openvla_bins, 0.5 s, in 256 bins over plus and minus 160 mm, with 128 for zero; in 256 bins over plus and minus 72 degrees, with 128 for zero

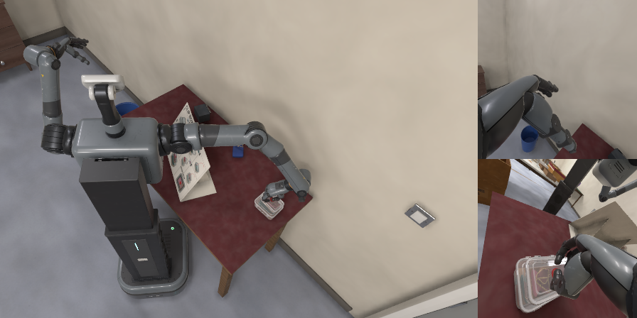R 156 203 1580, -17 56 81, -98 -7 -16, 1, tips 18 34 107, 25 60 109, 6 44 75, -13 40 66. L -695 -485 1449, 65 13 75, 27 88 -39, 96, tips 17 13 122, 29 -106 123, 6 -107 125, -18 -107 121. Base. Camera 1476, 10 -57 -81

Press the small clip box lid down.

122 128 127 128 127 128 48 128 124 126 128 129 128 128 128 128 128 128 128 128 128 128 128 128 128 255 128 128 128 128 128 128 128 128 128 128 128 128 128 128 128
